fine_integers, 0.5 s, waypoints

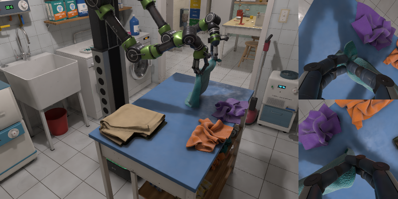R 679 -56 1129, 12 -1 -99, -46 -89 -5, 0, tips 0 -2 139, 12 2 141, -12 11 145. L 681 151 1151, 12 0 -99, 50 -86 6, 0, tips 0 5 141, 12 -9 144, -12 -9 144. Base. Camera 1110 -1167 1638, -51 70 -51, 82 57 -3
67920,-5602,112899,-30247,7408,-1820,0,0,-224,13918,1151,216,14146,-1152,1109,14530,68052,15068,115143,29977,8102,1806,0,0,550,14053,1151,-885,14425,-1152,-903,14429,0,0,0

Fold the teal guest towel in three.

71360,-5626,109689,-30363,7436,-1327,0,0,1538,12804,1152,-950,13530,-1151,-1218,13364,71478,15065,111929,30079,8130,1314,0,0,-1535,12760,1151,1018,13426,-1152,998,13504,-2,8,3
